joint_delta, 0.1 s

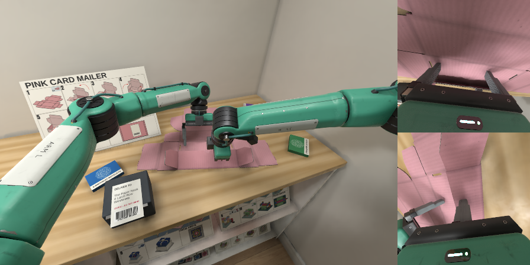R joints 103 24 -108 112 -103 71 -6, 555 -37 34, 33 3 -94, -94 -10 -34, 0. L joints 90 10 -98 57 117 -101 53, 633 35 18, -48 -5 -87, 10 -100 0, 110. Torso joints 546. Base. Camera 133 5 488, 77 5 -64, 7 -100 0

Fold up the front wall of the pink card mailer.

R494497497489493495496501 L492502499502501506498500 T499 B500500500
